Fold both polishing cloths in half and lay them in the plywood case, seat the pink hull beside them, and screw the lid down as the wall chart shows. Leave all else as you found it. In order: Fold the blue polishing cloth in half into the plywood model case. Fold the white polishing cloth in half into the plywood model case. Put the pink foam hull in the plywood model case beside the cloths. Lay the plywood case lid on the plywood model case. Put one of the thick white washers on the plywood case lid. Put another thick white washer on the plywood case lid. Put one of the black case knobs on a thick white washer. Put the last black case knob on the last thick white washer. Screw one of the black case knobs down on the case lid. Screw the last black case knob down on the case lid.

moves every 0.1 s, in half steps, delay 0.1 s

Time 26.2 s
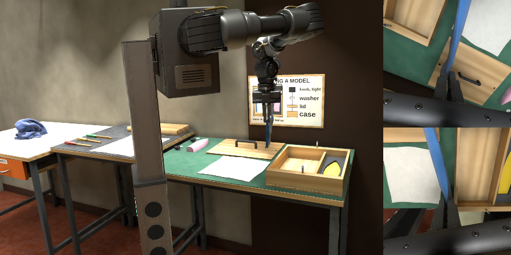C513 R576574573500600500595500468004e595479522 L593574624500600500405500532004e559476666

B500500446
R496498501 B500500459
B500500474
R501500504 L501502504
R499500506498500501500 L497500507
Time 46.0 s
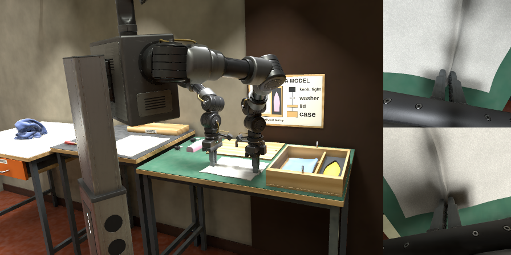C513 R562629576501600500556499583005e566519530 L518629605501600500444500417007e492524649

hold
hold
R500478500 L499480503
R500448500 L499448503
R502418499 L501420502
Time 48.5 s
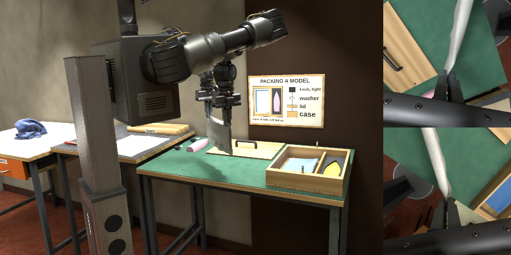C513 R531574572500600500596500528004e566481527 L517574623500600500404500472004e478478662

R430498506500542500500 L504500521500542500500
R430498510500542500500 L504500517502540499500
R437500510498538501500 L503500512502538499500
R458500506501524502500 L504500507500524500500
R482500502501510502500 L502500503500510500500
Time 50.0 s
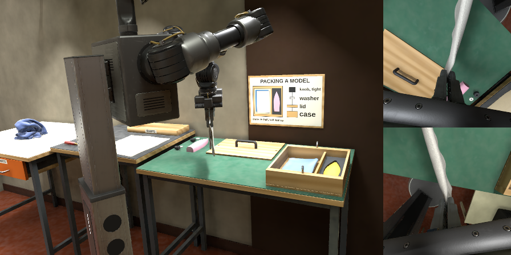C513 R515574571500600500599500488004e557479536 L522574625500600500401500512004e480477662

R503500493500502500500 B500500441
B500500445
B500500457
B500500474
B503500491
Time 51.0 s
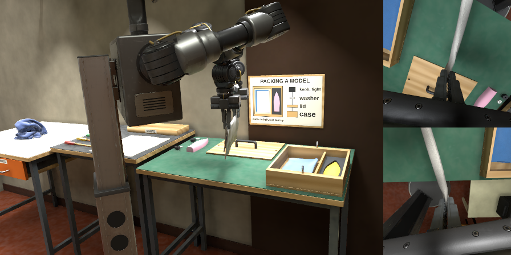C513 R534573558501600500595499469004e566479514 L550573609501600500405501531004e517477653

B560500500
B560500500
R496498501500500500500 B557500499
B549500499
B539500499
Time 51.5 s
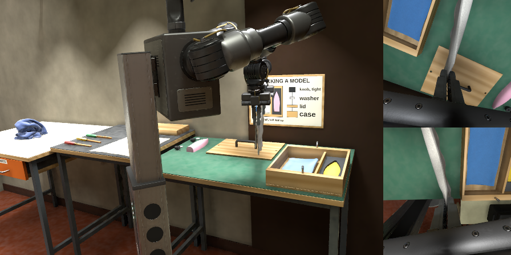C513 R565574568500600500595500469004e596479523 L581574619500600500405500531004e547477663

B527500500
B513500500
B503500492
B499500475
R497498495 B499500457
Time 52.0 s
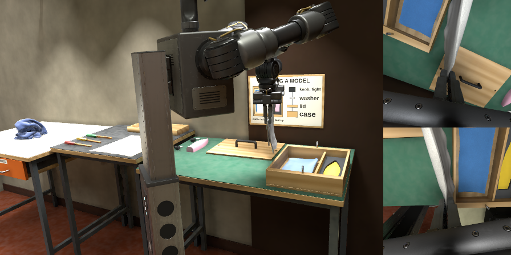C513 R574574570500600500594500467004e607479526 L591574620500600500406500533004e559477666

L506500494 B500500447
B500500446
B500500453
B500500471
hold
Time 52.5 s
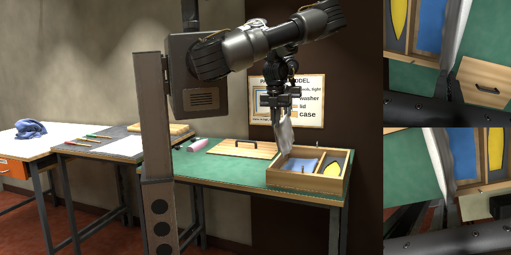C513 R578574553499600500587501451004e602479505 L604574599500600500413500549004e580477651

L496500508
R499500506
hold
hold
hold
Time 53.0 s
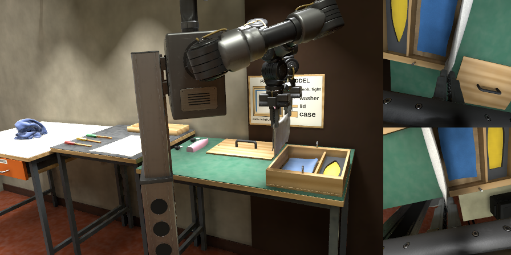C513 R577574553500600500587500450004e601479503 L604574600500600500413500550004e581477650

hold
hold
hold
hold
hold
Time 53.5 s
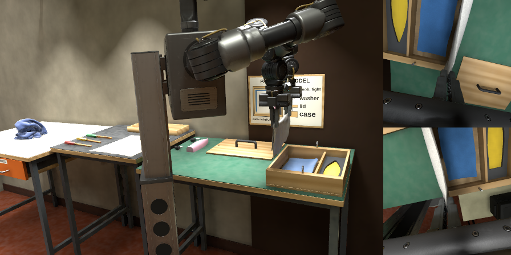C513 R577574553500600500587500450004e601479503 L604574600500600500413500550004e582477650

hold
hold
hold
R504528502 L504528502
R505558504 L507558503
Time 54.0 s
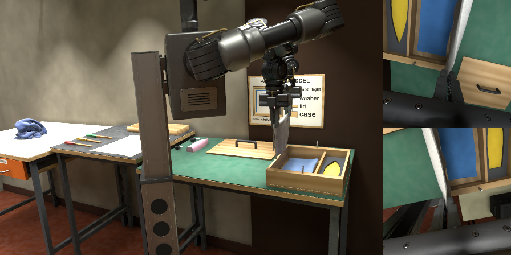C513 R577574553500600500587500450004e601479503 L604574599500600500413500550004e581477650

R505580504 L505582504
R504582502 L504584502
R504578499 L503578501
R507570496 L507568496
R515560490e505542497 L517558489e513538477
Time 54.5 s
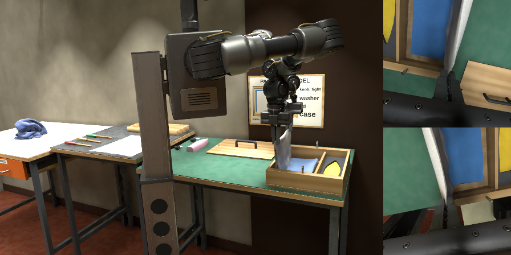C513 R579593554500600500587500450004e603494506 L605593600500600500413500550004e585491648

R525556483 L525554483
R534548480 L533548481
R538546477 L536546478
R539544476 L538544477
R538544477 L539542476
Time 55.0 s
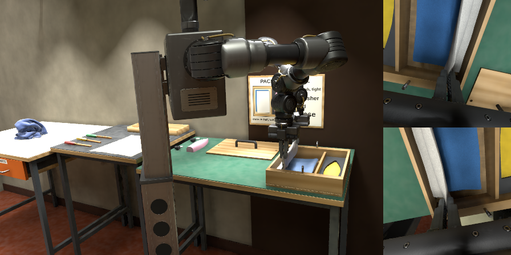C513 R586606549500600500587500450004e605504502 L612606595500600500413500550004e589500641

R539542476 L539542476
R541542475 L539542476
R541540475 L542542477
R541540475 L544540476
R541536475 L541536475
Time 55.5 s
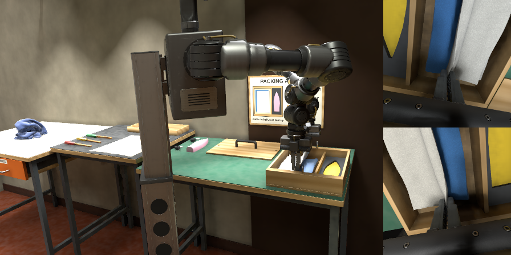C513 R596617543500600500587500450004e606511495 L623617590500600500413500550004e592510630

R538532477e501514483 L538532477
R525520483 L524520486
hold
L503500501
R498500501
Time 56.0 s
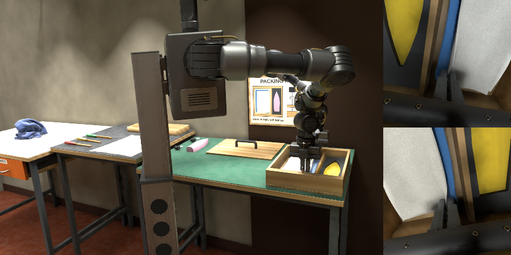C513 R602622539500600500587501450004e606515492 L629622586500600500413500550004e593516620

hold
hold
R500500500500500500518 L500502500500500500518
R500500500
hold
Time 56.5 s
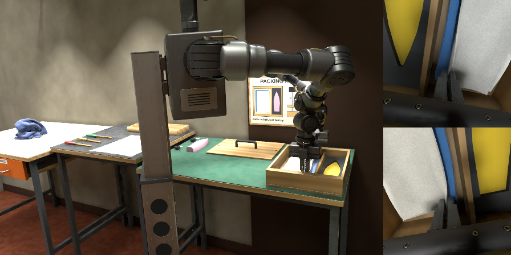C513 R602622540500600500587500450008e606515492 L629622586500600500413500550006e593516620

L500500500
hold
R500478500 L500488500
R500448500 L500474500
R501416502 L500460500
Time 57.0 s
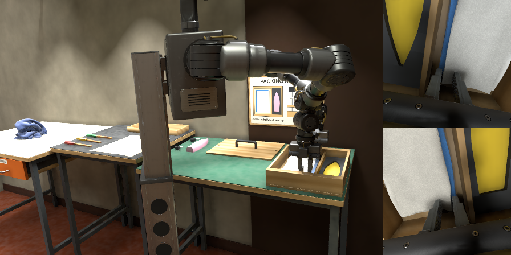C513 R602620540500600500587500450022e606514491 L629621586500600500413500550022e593516621

R501398502500500500540 L498450501
R508408502500484500540e500420493 L500442500e501450509
R514434500500460500540 L499436498e502450511
R513466498498436501540 L495438503e499452517
R510484501500420500530 L491440511e496454527
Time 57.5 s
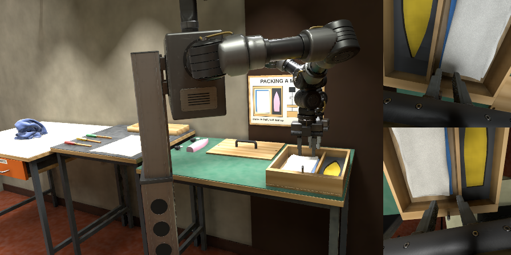C513 R604600540500600500594500466045e607497489 L629608586500600500413500550022e593506623

R506492501500412500500 L484450523500498500500
R503494501500408500500 L478460532500496500500
R503494501500408500500 L470474542501494502500
R504496502500406500500e496476515 L466482549501492502500
R506494501500408500500 L462490552500492500500
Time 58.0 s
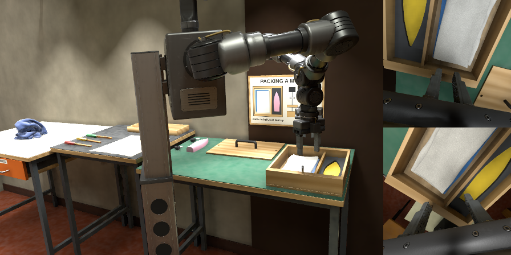C513 R605598540500600500591500541068e606491491 L624597593500600500412500547022e591497633

R506494501499408498500 L461492553500492500500
R504496499500408500500e498494504 L461494553500492500500
R504494499500408500500 L461492553498492501500
R506494498500408500500 L461492553498492501500
R506494501502408499500e501500497 L462492552501492502500
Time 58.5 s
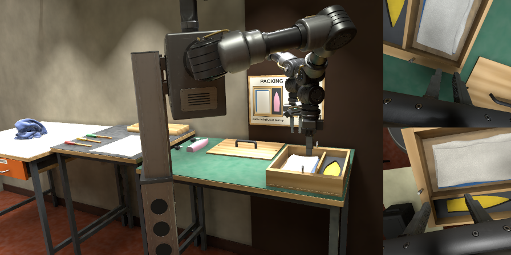C513 R607597540500600500534500594068e605487493 L614595606501600500409501541022e585495649

R506496501500408500500 L461494553501492502500
R507496500500408500500e501500497 L461494553500492500500
R504496499500408500500e501500497 L461492553500492500500e463488553
R504496499500408500500 L461492553500492500500e464484548
R504496499500408500500e500496500 L462492552501492502500e463490546
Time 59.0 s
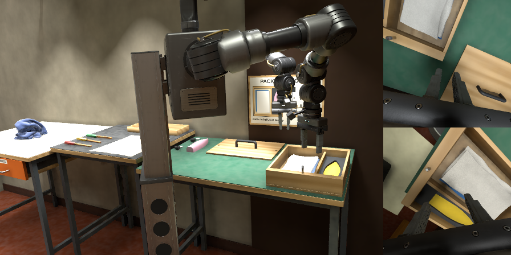C513 R608596540500600500456500590068e605486493 L604594620501600500406501534022e577493663

R506494501500408500500e501498497 L462492552501494502500e461496550
R506496501500406500500 L461492553500494500500e457496550
R507496500500408500500e500500500 L461494553500492500500
R508496502500408500500 L461494553500492500500
R507496500500408500500 L461494553500492500500
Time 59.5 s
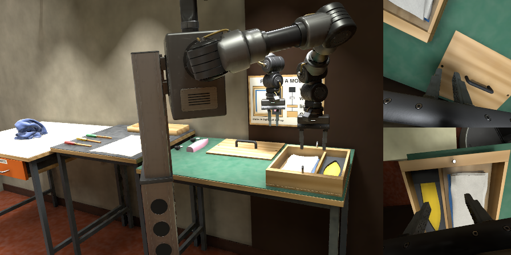C513 R610595540500600500405500530068e605485493 L594592633500600500404500528022e567491675

R507496500500408500500e501498497 L461492550500492500500e444514549
R507496500500408500500 L464492550501492502500e444518549
R507496500500408500500e501504494 L466494547501494502500e450512540
R507496500500408500500e502502496 L469496540500494500500e453502531
R507498500501408502500 L474496534
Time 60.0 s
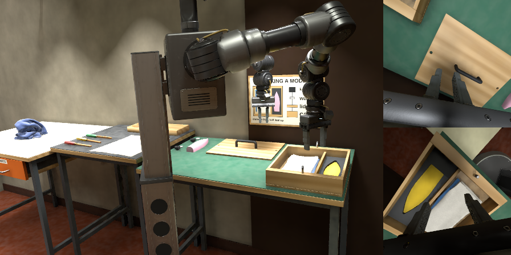C513 R612593541500600500412500453068e604484494 L585590645500600500402500522022e554493687

R507498500500408500500 L479496526500496500500
R506496501500432500500 L487496516
R503498501500468500500
hold
hold
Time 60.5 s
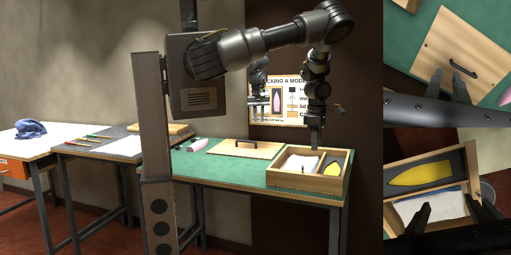C513 R613593541500600500449500414068e604483495 L581589650501600500402501520022e547493691

L502500499
B500500501
B500500505
B500500511
B500500518
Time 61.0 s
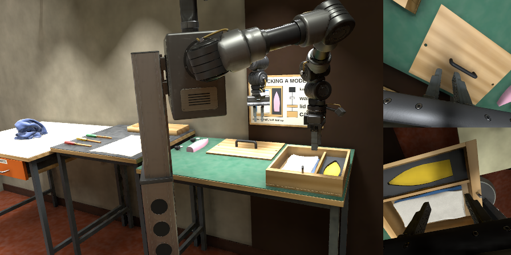C513 R613593542500600500449500414068e604483495 L581589651500600500402500519022e546493692

B500500525
L498500501 B500500533
B500500539
R498498501 B500500545
L498500501 B500500550
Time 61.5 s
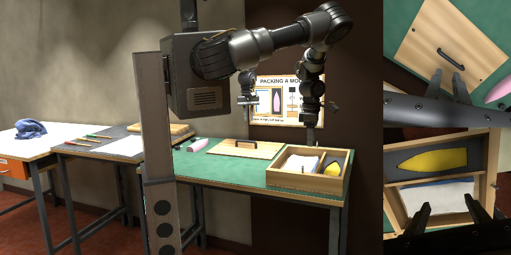C513 R613593556500600500460500409068e608483507 L568589661500600500400500508022e530493697

R498500501500498500500 B500500556
B500500561
R498500501 B500500565
L497498499500498500500 B500500570
R498498501 B500500573
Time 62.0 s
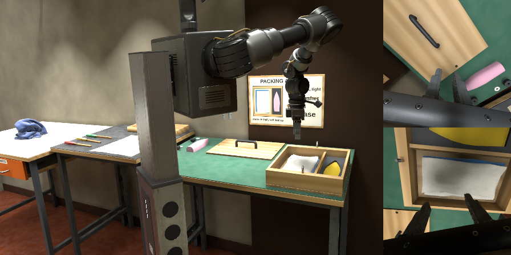C513 R607593584500600500482500402068e613483534 L539590676500600500401500485022e496493702

B500500578
L498500501 B500500579
B500500582
R500500500 B500500584
B500500585
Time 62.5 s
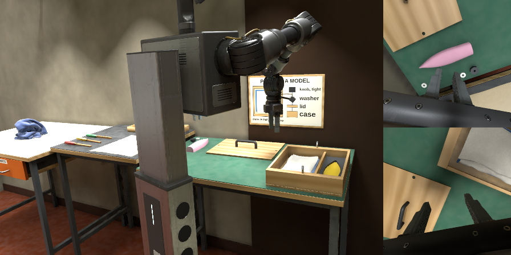C513 R589593617500600500512500401068e611482571 L498589685500600500410500456022e450493698

B500500585
B500500584
B500500584
B500500583
B500500581
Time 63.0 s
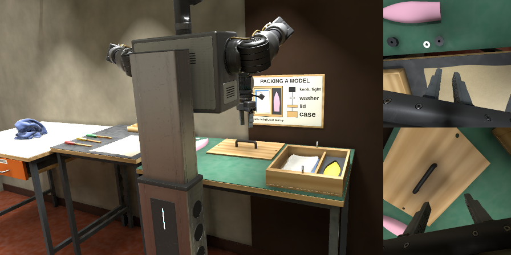C513 R561593645500600500542500409068e596483608 L453589681500600500429500430022e403493678

B500500579
B500500576
B500500571
B500500567
B500500563
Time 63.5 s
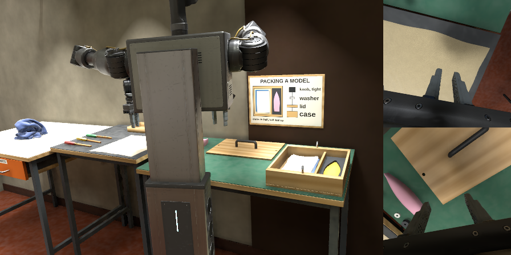C513 R529593661500600500566500425068e573483636 L416590665500600500451500413022e368493648

B500500558
R502500499 L503500501 B500500553
B500500548
B500500541
B500500534
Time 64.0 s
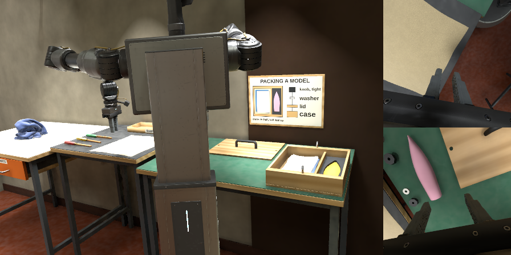C513 R505593667500600500580500440068e551483652 L393590648500600500470500405022e349493620

B500500527
B500500521
R503500501 L503498501 B500500515
R504500499 L504498502500502500500 B500500507
hold
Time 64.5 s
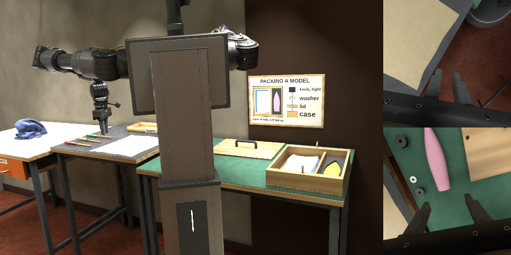C513 R494593668500600500585500447068e540483657 L384589640500600500478500402022e342493606

hold
L500500500
hold
hold
hold
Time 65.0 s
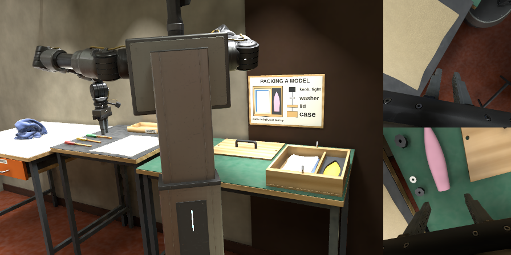C513 R495593668500600500585500447068e541482657 L385589640500600500477500403022e342493606

hold
R504526514
R507556529e502556511
R510582541500498500500e504586514
R512590547
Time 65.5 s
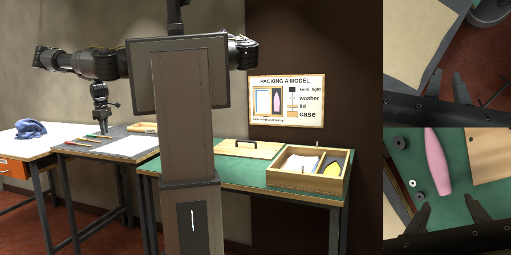C513 R496600671500600500585500447068e540487658 L385589640500600501477501403022e342493606

R509586539
R508574526
R503562515
R502554511
R501554504
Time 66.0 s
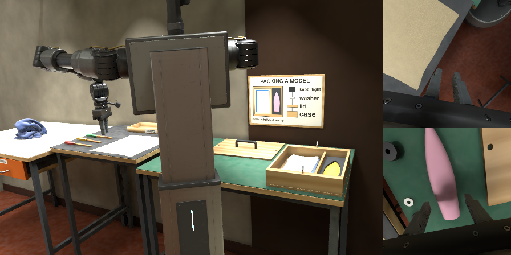C513 R497619679500600499585500448068e538505659 L385589640500600500477500403022e342493606

R502548503
R500532500
R500512500
hold
hold
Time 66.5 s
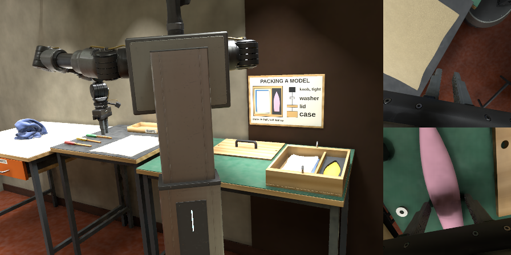C513 R498627680500600500585500448068e536513658 L385589640500600500477500403022e342493606

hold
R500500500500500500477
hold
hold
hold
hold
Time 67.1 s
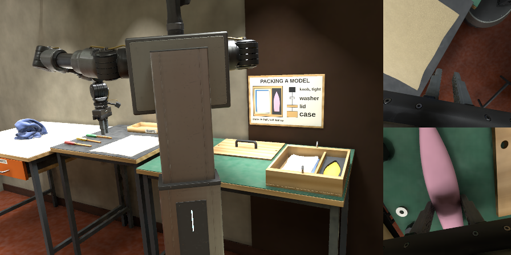C513 R498627680500600500585500448050e536513658 L385589640500600500477500403022e342493606

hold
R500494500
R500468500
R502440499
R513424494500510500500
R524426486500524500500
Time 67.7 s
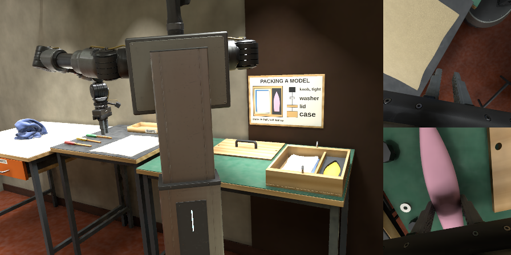C513 R498621680500600500585500448050e538508659 L385589640500600500477500403022e342493606

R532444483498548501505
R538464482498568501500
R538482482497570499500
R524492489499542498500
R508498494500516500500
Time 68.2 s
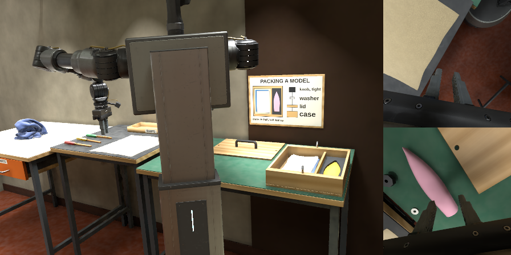C513 R504609676499600500561501421045e551500660 L385589640500600500477500403022e342493606

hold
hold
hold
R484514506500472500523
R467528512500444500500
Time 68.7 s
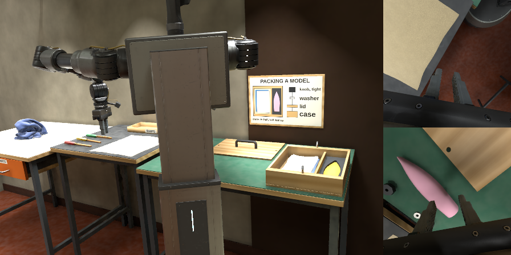C513 R506609675500600500551500414045e552500660 L385589640500600500477500403022e342493606

R461540514500430500500
R467544512502438499500
R477546508502462499500
R486548504500486500500
R495550503
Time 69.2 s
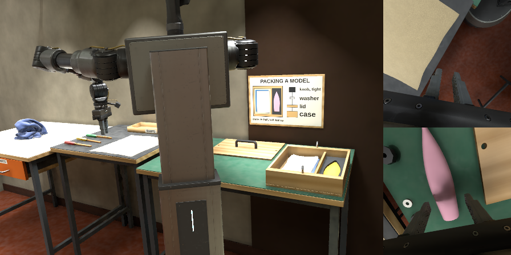C513 R498618678500600500584500446068e540506660 L384590640500600500477500403022e342493606

R498550501
R498530501
R498512501
hold
hold
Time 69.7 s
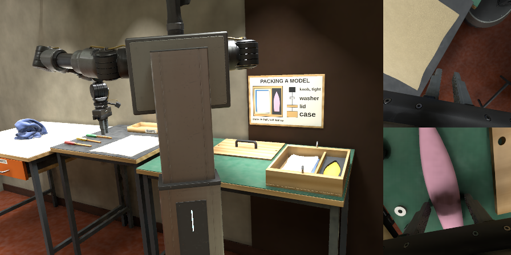C513 R498627679500600500584500446068e537514658 L385589640500600500477500403022e342493606

hold
R502500499500500500477
hold
hold
hold
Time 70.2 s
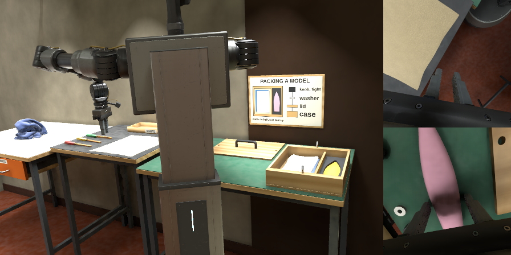C513 R498627678500600500584500446066e537514658 L385589640500600500477500403022e342493606

hold
hold
R500482500
R500452500
R506428498500506500500
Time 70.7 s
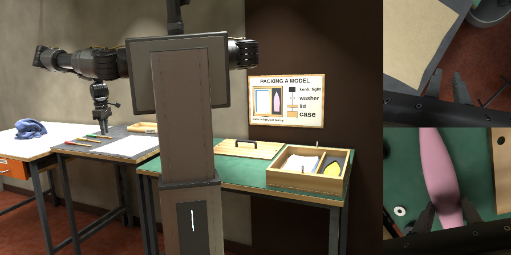C513 R498626678500600500584500446049e538513659 L385589640500600500477500403022e342493606

R519422492500518500500
R529434486500538500500
R535454484500560500500
R538474482498578501500
R542484480498584501500
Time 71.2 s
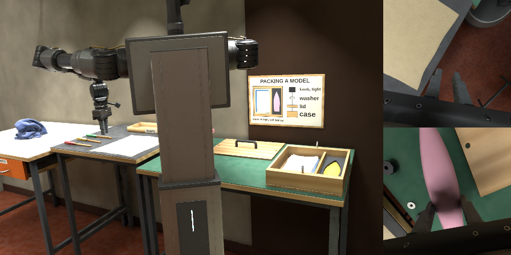C513 R502610676500600501569501427049e547501660 L385589640500600500477500403022e342493606

R544488480499584498500
R546490479499584498500
R548490478500584500500e557500496
R548490478500584500500
R548488478500584500500
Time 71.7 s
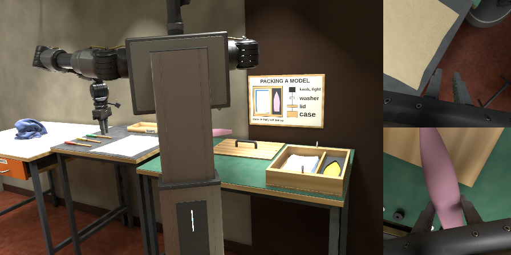C513 R513607671500600500502500400049e562502660 L385589640500600500477500403022e342493606

R548488478500586500500
R548490478500584500500
R545490477498584501500
R548490478500584500500
R548488478500586500500e550498486
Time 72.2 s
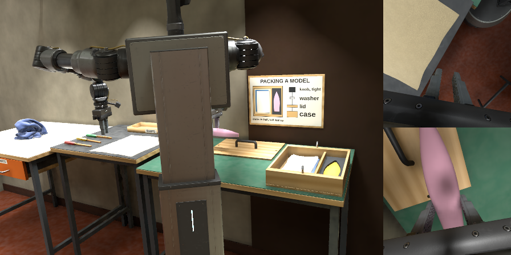C513 R525604666500600500435500424049e577503657 L385589640500600500477500403022e342493606

R548490478499584498500
R546490479498584501500
R547490476500586500500
R548488478500584500500
R548488478500584500500
